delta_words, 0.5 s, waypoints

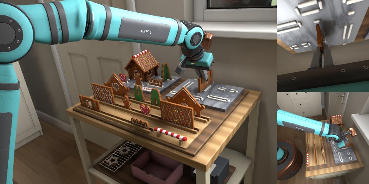R 208 393 910, 32 87 38, -77 0 64, 6. Camera 482, -5 42 90, 99 13 0

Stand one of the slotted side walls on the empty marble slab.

R down 9 open 1
